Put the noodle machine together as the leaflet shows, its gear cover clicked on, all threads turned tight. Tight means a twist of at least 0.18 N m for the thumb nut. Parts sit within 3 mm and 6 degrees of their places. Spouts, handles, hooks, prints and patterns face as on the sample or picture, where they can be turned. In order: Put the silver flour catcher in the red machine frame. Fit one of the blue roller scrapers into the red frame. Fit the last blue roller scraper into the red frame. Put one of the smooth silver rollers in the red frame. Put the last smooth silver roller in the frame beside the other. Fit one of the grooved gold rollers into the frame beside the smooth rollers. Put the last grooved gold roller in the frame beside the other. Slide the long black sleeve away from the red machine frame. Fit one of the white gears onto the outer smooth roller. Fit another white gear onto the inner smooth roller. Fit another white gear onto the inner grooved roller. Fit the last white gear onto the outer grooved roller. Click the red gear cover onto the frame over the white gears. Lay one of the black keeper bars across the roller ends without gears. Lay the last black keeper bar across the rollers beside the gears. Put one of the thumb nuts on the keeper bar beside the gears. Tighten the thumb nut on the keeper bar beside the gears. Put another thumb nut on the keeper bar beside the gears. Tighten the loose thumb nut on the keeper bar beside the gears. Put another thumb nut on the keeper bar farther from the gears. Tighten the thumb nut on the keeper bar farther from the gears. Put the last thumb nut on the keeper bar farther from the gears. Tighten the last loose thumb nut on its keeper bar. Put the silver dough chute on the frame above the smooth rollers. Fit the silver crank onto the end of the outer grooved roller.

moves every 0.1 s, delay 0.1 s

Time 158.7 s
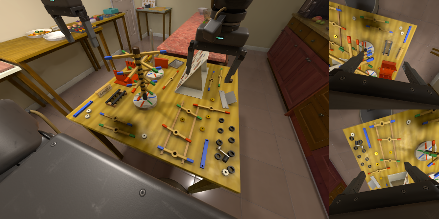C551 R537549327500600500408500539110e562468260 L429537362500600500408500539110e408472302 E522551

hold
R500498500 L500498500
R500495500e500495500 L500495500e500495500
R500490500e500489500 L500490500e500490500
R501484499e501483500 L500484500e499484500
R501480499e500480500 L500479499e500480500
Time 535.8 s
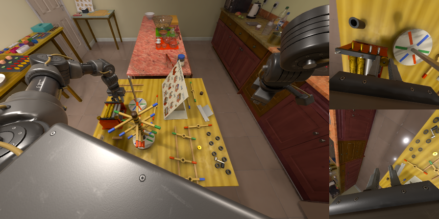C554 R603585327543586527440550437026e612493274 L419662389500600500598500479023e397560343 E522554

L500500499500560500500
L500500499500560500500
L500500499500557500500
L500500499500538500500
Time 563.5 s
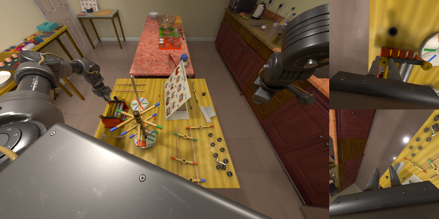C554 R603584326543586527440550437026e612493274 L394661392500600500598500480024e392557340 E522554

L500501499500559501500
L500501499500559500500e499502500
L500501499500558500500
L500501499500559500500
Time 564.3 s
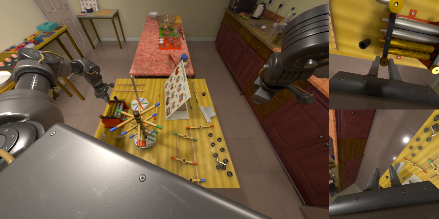C554 R603584326542586527440550437026e612493274 L394661392499600501490500400024e392555340 E522554

hold
L500500500500500500500
hold
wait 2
L500500500500477500510
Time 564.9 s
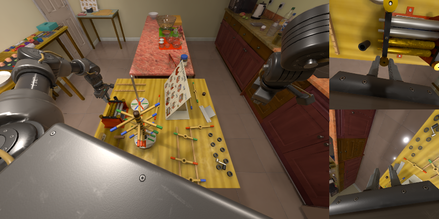C554 R603584326542586527440550437026e612493274 L394661392499600501486500401024e392555340 E522554

L500501499500455500509
L500501499500441500500
L500501499500440500500
L499500501500440500500
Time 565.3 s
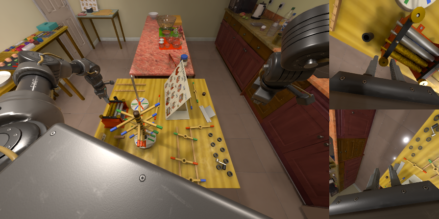C554 R603584326543586527440550437026e612493274 L394661391499600500550500414033e391558339 E522554

L500499501500440500500
L500499500500440500500
L500500499500440500500
L499500499500440500500
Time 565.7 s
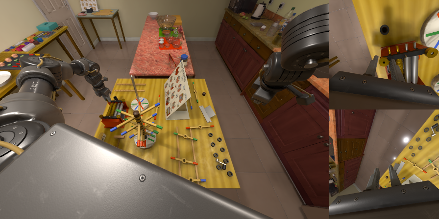C554 R603584326542586527440550437026e612493274 L394661391500600499594500466033e391560339 E522554

L500500500500440500500
L501500500500441500500
L501500500500440500500
L500500500500440500500
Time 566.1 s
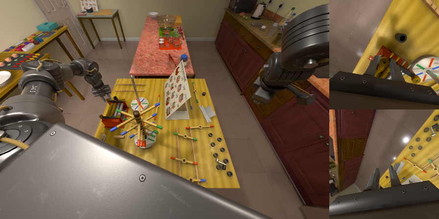C554 R603584326543586527440550437026e612493274 L394661391500600499585500552033e390564337 E522554

L500500500500440500500
L500500499500440500500e498503498
L500500500500440500500
L500499500500440500500
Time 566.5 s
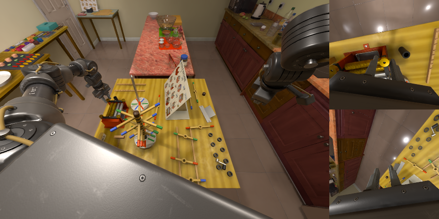C554 R603584326543586527440550437026e612493274 L394661391501600500532500595033e390566337 E522554

L500500500500440500500
L501500499500440500500
L500500500500440500500
L500499500500440500500
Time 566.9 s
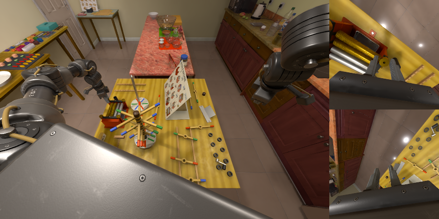C554 R603584326542586527440550437026e612493274 L394661391501600500446500584033e389569335 E522554

L500500500500440500500
L501500500500440500500
L501500500500440500500
L500500500500440500500
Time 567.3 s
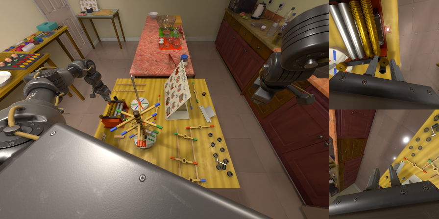C554 R603584326543586527440550437026e612493274 L394661392500600501402500520033e389572335 E522554

L500500500500440500500
L500500500500440500500e501503498
L500500499500444500500
L500499500500462500500
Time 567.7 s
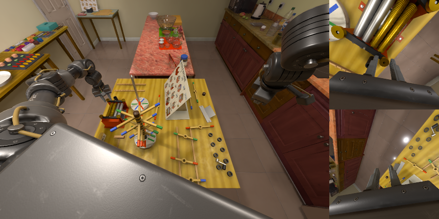C554 R603584326543586527440550437026e612493274 L394661392499600500417500445033e390573335 E522554

hold
hold
hold
L500500500500522500485
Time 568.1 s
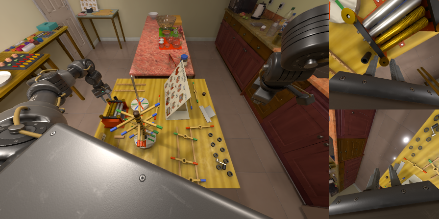C554 R603584326543586527440550437026e612493274 L394661392499600500426500433033e390574335 E522554

L500500500500545500500
L500500500500560500500
L500500500500561500500
L500500500500560500500
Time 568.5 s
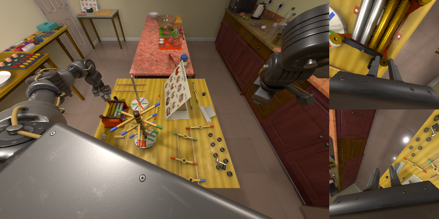C554 R603584326543586527440550437026e612493274 L394661392500600500401500484025e390573335 E522554

L500500500500560500492
L500500500500561500500
L500500499500561500500
L500500499500560500500
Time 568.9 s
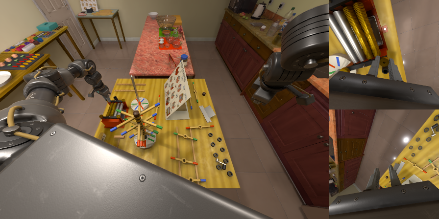C554 R603584326542586527440550437026e612493274 L394661392500600501427500568025e389570335 E522554

L500500499500560500500e499490502
L500500499500561500500
L500500499500561500500
L500500499500560500500
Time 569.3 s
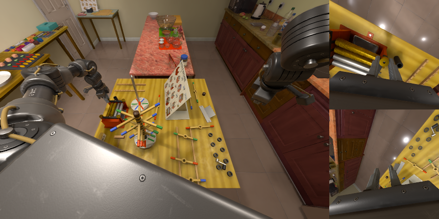C554 R603584326543586527440550437026e612493274 L394661392501600500488500599025e389568336 E522554

L500500499500561500500
L500500499500561500500
L500500499500560500500
L500500499500560500500
